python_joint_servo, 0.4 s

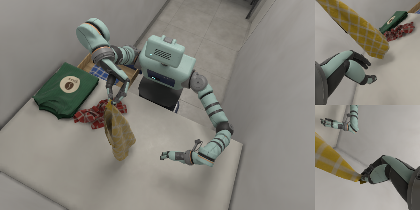R joints 146 28 -7 27 92 -99 -59, 603 -21 1448, 92 20 -33, -22 98 -1, 0, tips 13 32 105, 18 40 105, 4 40 105. L joints 79 66 -25 84 140 -94 -6, 595 210 1032, 10 -26 -96, -32 91 -28, 30, tips 12 -18 104, 18 -61 105, 3 -60 105. Torso joints 131. Base. Camera 788 141 1898, -45 -9 -89, -38 92 10
right.servo_j([2.544, 0.480, -0.127, 0.476, 1.599, -1.721, -1.025])
right.gripper.move(0.000)
right.move_thumb(0.013, 0.032, 0.105)
right.move_index(0.018, 0.040, 0.105)
right.move_middle(0.004, 0.040, 0.105)
left.servo_j([1.380, 1.144, -0.437, 1.468, 2.437, -1.637, -0.101])
left.gripper.move(0.030)
left.move_thumb(0.012, -0.018, 0.104)
left.move_index(0.018, -0.061, 0.105)
left.move_middle(0.003, -0.060, 0.105)
torso.move(0.131)
base.move(0.000, 0.000, 0.000)

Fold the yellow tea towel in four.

right.servo_j([2.523, 0.462, -0.060, 0.477, 1.543, -1.736, -1.031])
right.move_thumb(0.019, 0.071, 0.080)
right.move_index(0.014, 0.015, 0.089)
right.move_middle(0.005, 0.027, 0.097)
left.servo_j([1.367, 1.128, -0.438, 1.453, 2.431, -1.640, -0.107])
torso.move(0.134)
